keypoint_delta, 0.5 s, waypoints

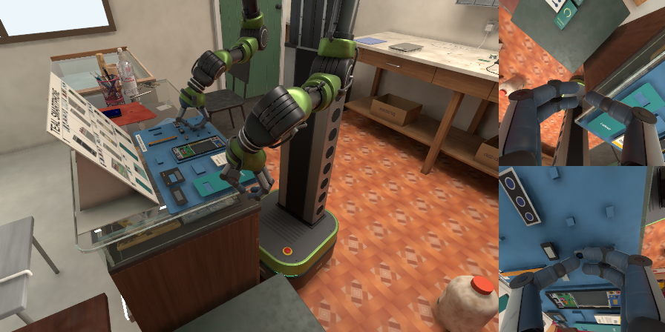R -217 486 904, -7 98 -17, 94 12 33, 2, tips 0 -11 130, 12 10 131, -12 7 130. L -17 445 496, 0 100 0, -92 0 38, 8, tips 0 13 129, 12 -12 131, -12 -11 131. Base. Camera 501, -2 59 81, 100 3 0

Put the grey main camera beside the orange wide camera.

R501476449505501502497500499t500503498i500496498m500500500 L500500500t500500500i500500500m500500500 B500500500
